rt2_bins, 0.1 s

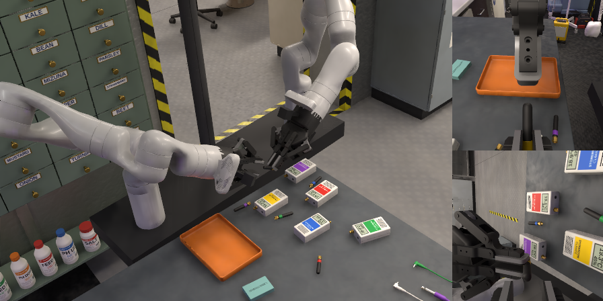R 410 -196 164, 0 82 -57, 1 -57 -82, 25. L 410 -114 136, 0 -82 -57, -100 0 0, 8. Camera 1182 -837 971, -65 47 -60, 65 76 -10

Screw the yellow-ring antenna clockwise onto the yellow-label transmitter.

0 128 129 127 128 128 128 182 128 128 128 128 128 128 255
